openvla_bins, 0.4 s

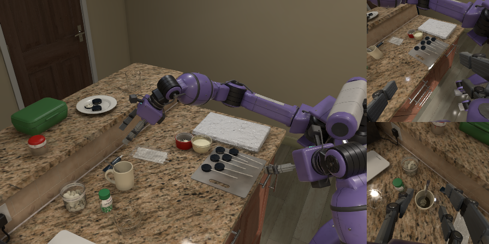R -208 47 1224, -64 68 36, -3 -49 87, 64. L 302 124 935, -20 17 97, 96 -18 23, 128. Camera 918, -1 -86 -51

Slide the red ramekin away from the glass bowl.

142 126 145 128 136 130 207 128 128 128 128 128 128 255
